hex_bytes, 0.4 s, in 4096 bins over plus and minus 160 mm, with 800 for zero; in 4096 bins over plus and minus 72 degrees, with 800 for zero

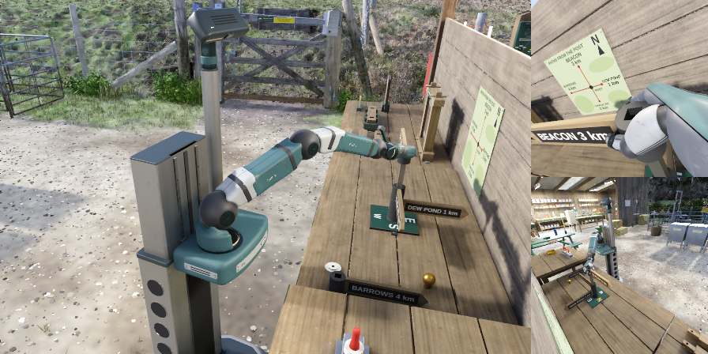R 580 620 1506, 27 41 87, 96 0 -30, 11, tips 16 34 123, 20 63 124, 6 58 124. Base. Camera 931, 0 44 90, 100 -1 0

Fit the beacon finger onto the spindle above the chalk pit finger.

7687FB83E800800800FFF800800800800800800800800800800800800
